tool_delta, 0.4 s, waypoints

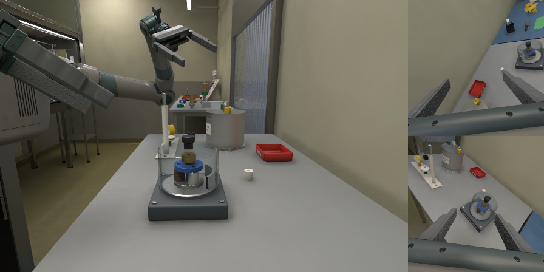R -181 32 383, 66 58 48, 68 -17 -72, 93. L -19 -85 805, 69 44 -57, -73 37 -58, 128. Base. Camera 1088, 0 22 97, 100 0 0

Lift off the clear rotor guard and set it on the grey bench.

R517514556474495530472 L500500500500500500500 B500500500
